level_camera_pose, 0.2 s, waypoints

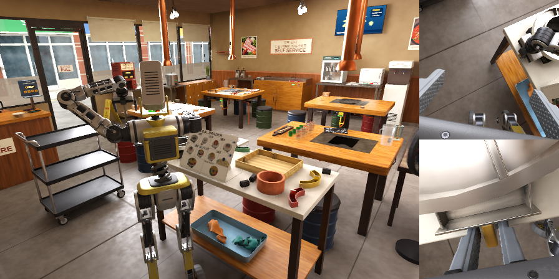R -397 773 1856, 4 100 5, 75 0 -66, 24. L -537 341 1614, -9 87 49, 98 0 17, 110. Base. Camera 798, -1 33 94, 100 3 0
R401693714504600505575500434024 L366585653491587549598500517110 B500500500

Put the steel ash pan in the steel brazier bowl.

R400693714527591531575500434024 B499500500
